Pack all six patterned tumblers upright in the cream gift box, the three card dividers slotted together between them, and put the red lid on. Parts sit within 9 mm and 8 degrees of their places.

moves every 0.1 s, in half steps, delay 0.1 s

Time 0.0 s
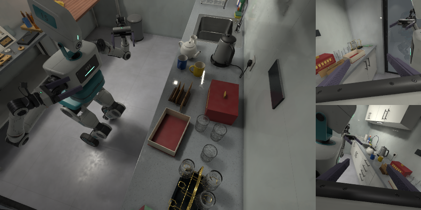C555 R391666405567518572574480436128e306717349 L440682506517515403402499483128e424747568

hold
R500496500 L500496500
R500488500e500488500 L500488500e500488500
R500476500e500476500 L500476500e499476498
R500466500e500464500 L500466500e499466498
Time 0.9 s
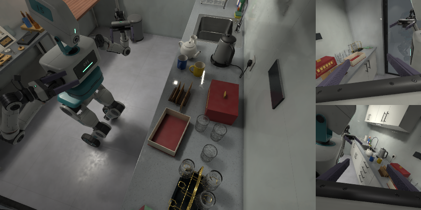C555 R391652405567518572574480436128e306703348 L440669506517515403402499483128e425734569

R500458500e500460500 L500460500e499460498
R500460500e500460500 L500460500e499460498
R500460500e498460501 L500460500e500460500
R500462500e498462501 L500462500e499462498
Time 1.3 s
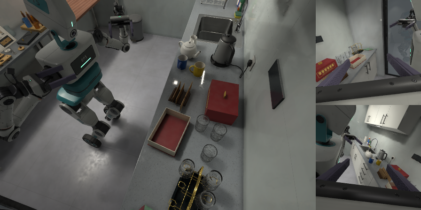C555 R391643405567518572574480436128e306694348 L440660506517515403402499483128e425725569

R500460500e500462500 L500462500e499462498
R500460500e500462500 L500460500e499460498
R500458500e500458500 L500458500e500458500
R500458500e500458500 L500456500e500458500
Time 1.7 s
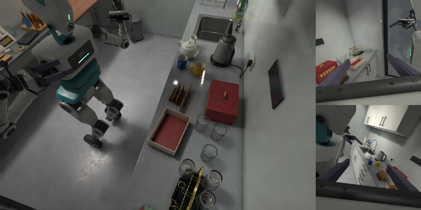C555 R391634405567518572574480436128e306685348 L440651506517515403402499483128e425716569

R500460500e500460500 L500458500e499460498
R500458500e500460500 L500460500e499460498
R500460500e500460500 L500460500e499460498
R500464500e497464504 L500466500e497464495
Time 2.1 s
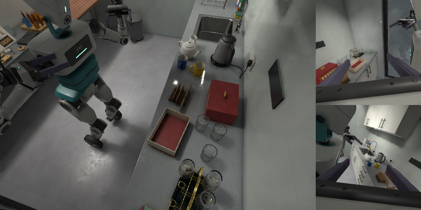C555 R391625405567518572574480436128e306676348 L440642506517515403402499483128e425707569

R500476500e496476506 L500476500e495476489
R500488500 L500488500
hold
hold
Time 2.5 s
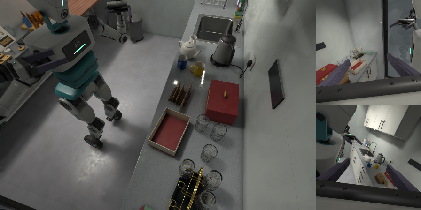C555 R391622405567518572574480436128e306673349 L440639506517515403402499483128e424704568

R500498500
hold
hold
B504500499
B512500498
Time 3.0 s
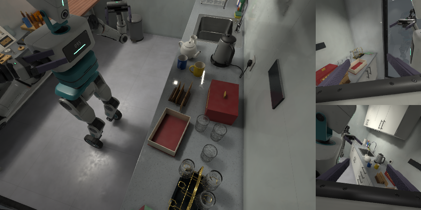C555 R391622405567518572574480436128e306673349 L440638505517515403401499483128e425703567

B523500497
B533500495
B543500493
B551500492
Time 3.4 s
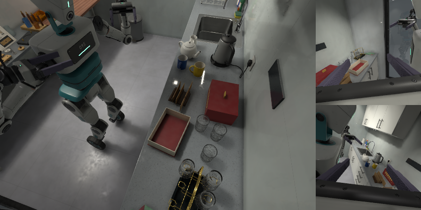C555 R402622399568518571573480435128e316673344 L453638499516515402401499484128e438703561

B557499492
B562499491
B565499490
B567500489
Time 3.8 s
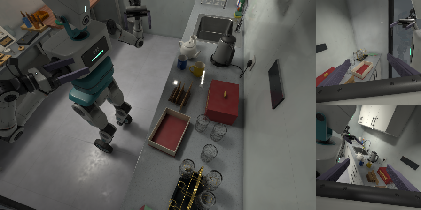C555 R424622386570518569571480433128e337673334 L478638485513515402401499487128e465703548

B566500490
B564499490
B560499491
B554500492
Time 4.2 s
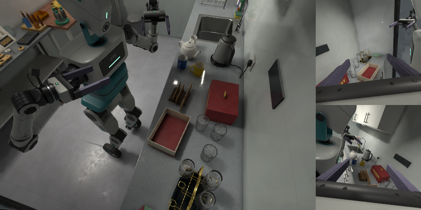C555 R448622372572518567569480431128e359673323 L505638469510515402401499490128e493703533

B546500493
B538500494
B529500495
B518500497
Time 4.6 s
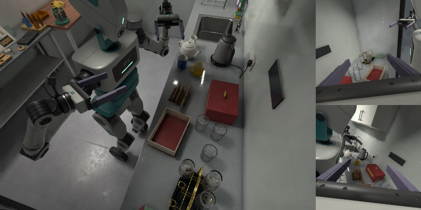C555 R462622364573518566568480430128e372673316 L521639459508515401400499492128e510703523

B508500499
hold
hold
hold
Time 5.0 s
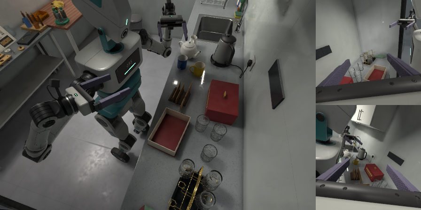C555 R463622363573518566568480429128e373673315 L522638459508515401400499492128e512703522

hold
E500501
E504516
E509544
E515572
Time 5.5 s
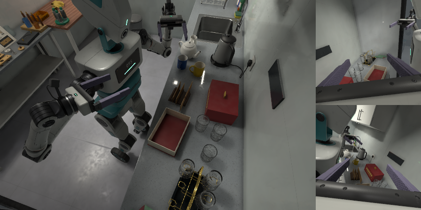C555 R463622363573518566568480429128e373673315 L522638458508515401400499492128e512703522

E518587
E517579
E512553
hold
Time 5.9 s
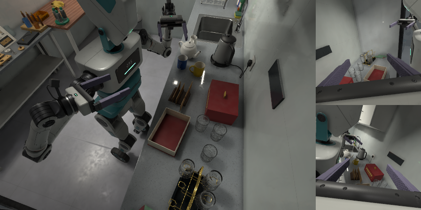C555 R463622363573518565568480429128e373673315 L522638458508515401400499492128e512703522

hold
hold
hold
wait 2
R505508502504498498460 L506510495504500498500
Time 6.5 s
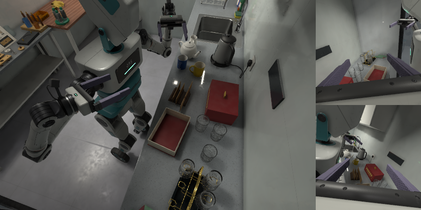C555 R463622363573518566568480429128e373673315 L522638458508515401400499492128e512703522

R514520507507494497460 L515522491508500498500
R527540511513488494460 L529544482516500497500e489500510
R537556518516484492500 L540562477524502495500e478494528
R547568524518482492500 L547576473531504495500e480488534
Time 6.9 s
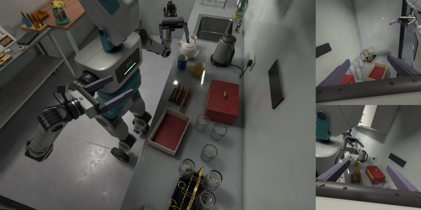C555 R468628365569511571572483433118e373680318 L527645455508524403400502493128e509703525

R553576528516482492460 L549582477534504493500e492482530
R557580533512482497460 L548584484536504492500e491470542
R559578536508484498460 L544582490537506494500e493460545
R555572538503488501477 L536574496533508495500e501462535
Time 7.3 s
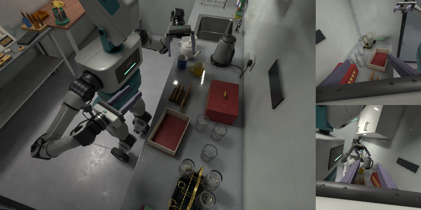C555 R479644372558499582581486442037e375681318 L537663451505547412400508498128e507697533

R552568535500492504500e538480469 L530568503531508495500
R553570537496492506500e557512475 L528566507531508495500
R557572542494492505500e572536484 L526564512531510496500
R561572549491494509500e581538489 L524564518533512495500
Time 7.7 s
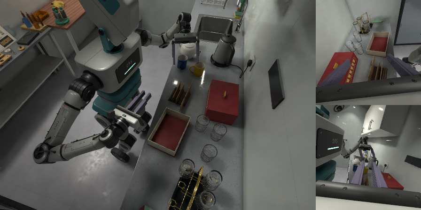C555 R491660380551500586585488449025e387684313 L543678452501566425401510508128e510690537

R562574553487494510500 L521566521533512495500
R562574553485496511500 L517564527534514497500e510436531
R562574553482498513500 L516562530532514498500e507426534
R563574554480498514500 L512560534532516498500e510438522
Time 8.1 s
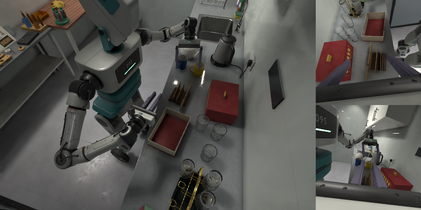C555 R504676392546510588589491454025e406691312 L548692457496583445403509521128e512677543

R566572555478498515500 L509558538532516498500
R566572555476500516500 L510552540530516499500
R564572556473500517500 L506546537526514499500
R565570558473502517500 L505534531522510499500
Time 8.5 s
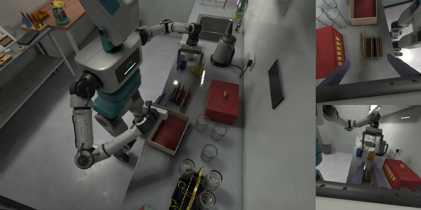C555 R517692405542528586590493458025e428693315 L550705465491594467406503534128e515668544

R565568558471502518500 L503522521515508499500
R562568557469502519500 L501512511
R565566558466504518500 L500504504502502499500
R563564559466504518500
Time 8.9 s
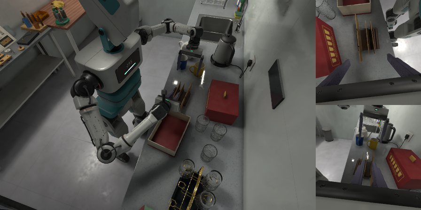C555 R531707419536551578591496460025e451690324 L550709469490596476408500539128e516668544

R562564557467504520500
R560560552467504520500
R555550547470504516500
R543538535476504511500
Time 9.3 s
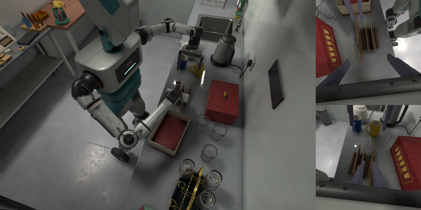C555 R543720432528572563592500460025e472684341 L550709469490597476408500539128e516668544

R528524522484504508500
R518512509491504504500
hold
hold
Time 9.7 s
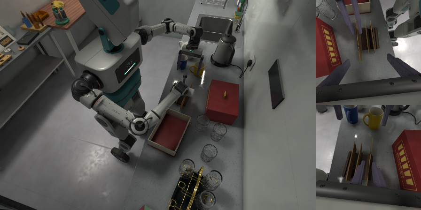C555 R548725437525580555591500458025e478681348 L550709469490597476408500539128e516668544

hold
R500510500
R500522500
R500538500
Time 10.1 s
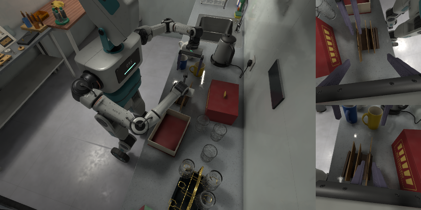C555 R548727437525580555591500458025e477682348 L550709469490597476408500539128e516668544

R500546500
R500540500
R499528498
R500514500
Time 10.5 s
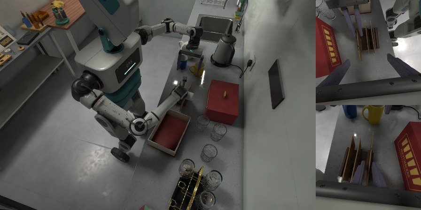C555 R548735436525580555591500458025e475686349 L550709469490597476408500539128e516668544

hold
R500500500
R500500500500500500475
hold
hold
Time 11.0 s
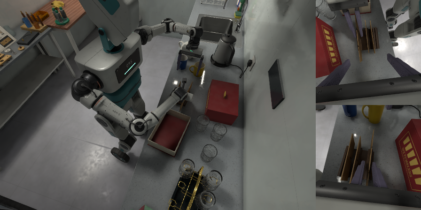C555 R548737436525580555591500458025e475686349 L550709469490597476408500539128e516668544

hold
hold
hold
R500498500 L499502498500500500460
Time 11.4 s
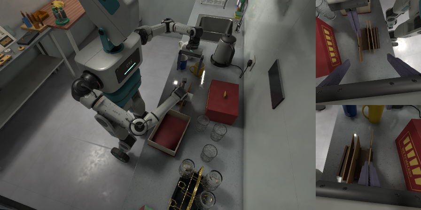C555 R548737436525580555591500458002e475686349 L550709469490597476408500539128e516668544

R500488500 L496506495500500500460
R499474498 L490512489500500500460
R498452496 L479522479
R496432491 L469534471500500500460
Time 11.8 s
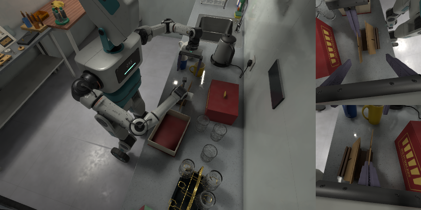C555 R548733436525580555591500458002e476684348 L549711467490597476408500539098e516669543

R488422475498498501500 L460544461500500500460
R481424454498496501500 L455550455500500500460
R470446432501494502500e475488446 L457546456500500500469
R463470416501492502500 L465538463
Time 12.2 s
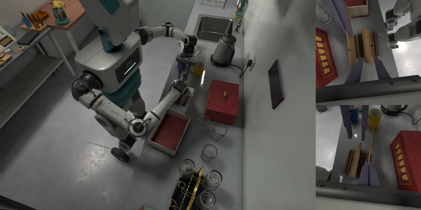C555 R545716429525580555591500459002e474678339 L540721459490597476408500539019e517677540

R458490409500492500500 L477526475
R457502408500492500500 L485516487
R456508406501492502500 L492506493
R458508405501492502500
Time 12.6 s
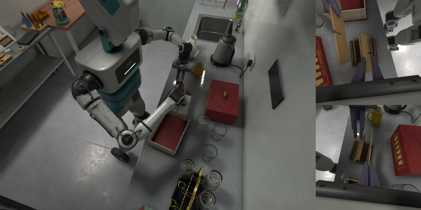C555 R536714409522580556593499464002e462679324 L535726454490597476408500539017e517680538

R458506405500492500500 L500500500
R456506406500492500500
R456506406498492501500
R459508407499492503500
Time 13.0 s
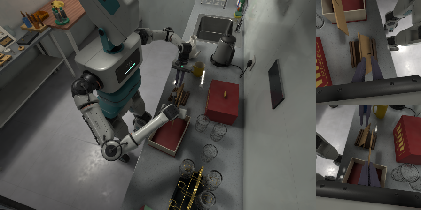C555 R526716388519580557595499470002e447678314 L535726454490597476408500539017e517680538

R463510416501492502500
R469510429500494500500
R479512450498496501500
R486512471
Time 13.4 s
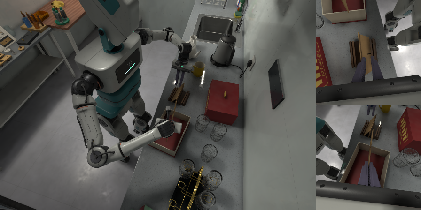C555 R518718371516580558597500474002e437677309 L535726454490597476408500539017e517680538

R494508487500498500500
hold
hold
hold
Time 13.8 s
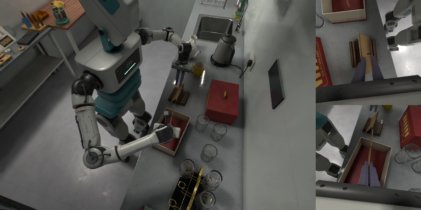C555 R517719368515580558597500476002e436678309 L535726454490597476408500539017e517680538

hold
R501508502 L505500506504500498511
R501516502500502500500 L514500516507502497500
R500520500500510500500 L527500529514502493500
R498520501500516500500 L537500542520502491500
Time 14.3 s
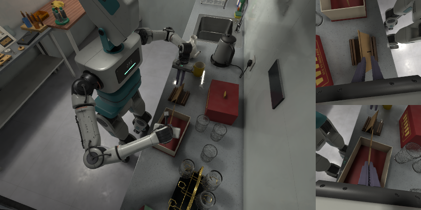C555 R517722369517580558596500473002e434679309 L538726457492598482408500540028e518680537

R496522502502522499500 L540500548524504491500e516482497
R496524502500524500500 L540502548524504491500e518476496
R498528501500520500500 L530510537518502492500
R498534501500512500500 L519520522511502495500
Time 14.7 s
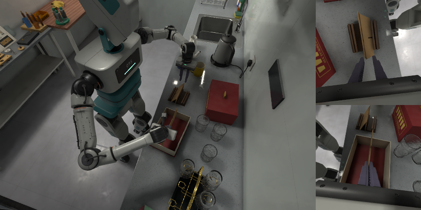C555 R517727369526580555591500458002e428680308 L546727466499600498409500542028e521676537

R497542499 L510532511
R499544498 L502540504
R502536499 L500536500
R500524500 L500526500
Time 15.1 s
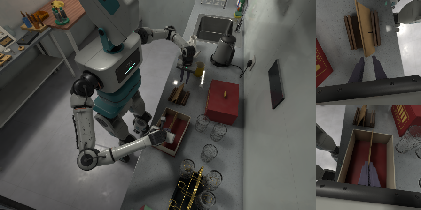C555 R516736369527580554590500456002e427684309 L547734468499600500410499543028e520677537

R500514500 L499514498
hold
hold
hold
L493500503500500500482
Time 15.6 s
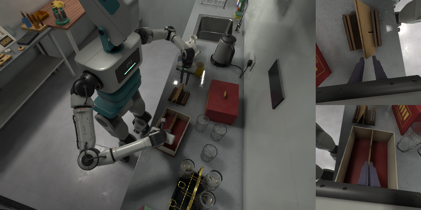C555 R516738369527580554590500456002e427684309 L547736468500600500410500543028e520678537

L485500505
L481498507
L480498509
L477500508
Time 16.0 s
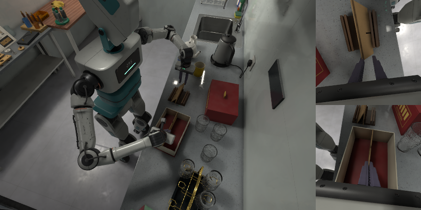C555 R516738369527580554590500456002e427684309 L544736469500600500410500543016e518675540

L479500503498500501500
L480502490493500503500
L479502474487500506500
L479502464484500508500
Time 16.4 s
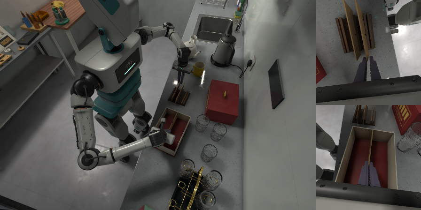C555 R516737369527580554590500456002e427684309 L539736468498600496410500543010e517673542

L480500457482500508500
L479500455480500509500
L480500458480500509500
L485500467486500507500
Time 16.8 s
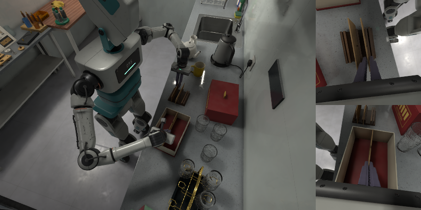C555 R516738369527580554590500456002e427684309 L535736459492598483410500543010e516675542

L489500476491500504500
L495502489495500503500
hold
L500500500
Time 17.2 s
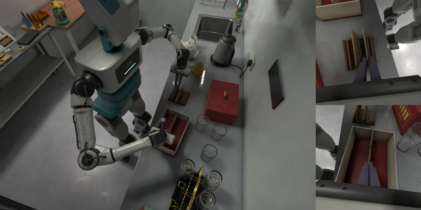C555 R516738369527580554590500456002e427684309 L533737455489597477410500543010e515676542

hold
L500500500500500500490
L500500500
hold
hold
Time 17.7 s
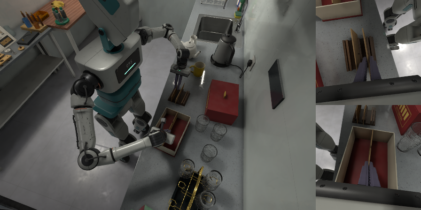C555 R516738369527580554590500456002e427684309 L533737455489597477410500543003e515676542

hold
hold
L500498500
L500488500
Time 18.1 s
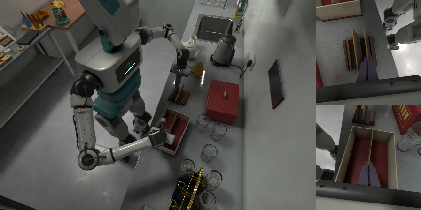C555 R516738369527580554590500456002e427684309 L533736455489597477410500543002e515676542

L500476500
L499454498500498500500
L498434492500496500500
L496424478500488500500
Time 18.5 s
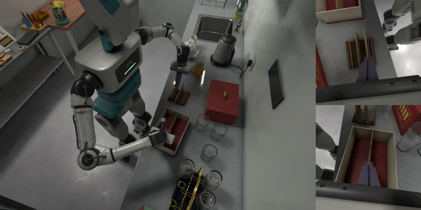C555 R516737369527580554590500456002e427684309 L533727454490597476409500541002e517674541

L493428461500480500500
L491448447501472502500
L488468437501468502500e547534430
L486484433500466500500e544522433
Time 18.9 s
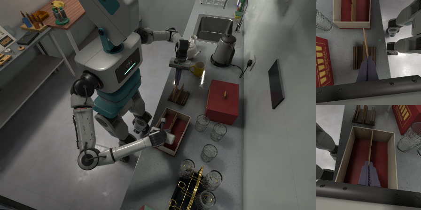C555 R516737369527580554590500456002e427684309 L531715443494597475403500523002e526680528

L486494433498464501500e538512436
L486500433498464501500e537502438
L488502433498464501500e538492436
L488504433498464501500e536488435
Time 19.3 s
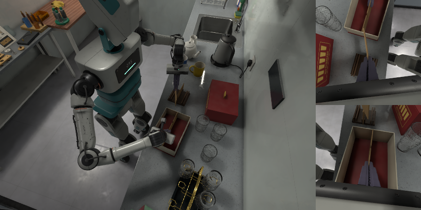C555 R516738369527580554590500456002e427684309 L528714429501597475400500496002e535681514

L486504433498464501500e530492428
L486504433500464500500e530488422
L487504435500464500500e528480423
L487502435497466499500e521478422
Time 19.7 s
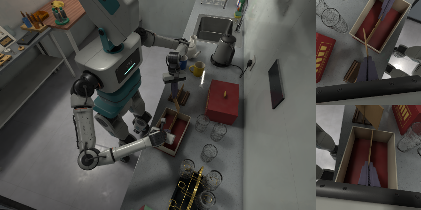C555 R516738369527580554590500456002e427684309 L525715414508597476405500469002e542678497

L486502436497466499500e516480422
L487504435498464501500e513472419
L487504435500464500500e511466420
L487504435500464500500e501478418
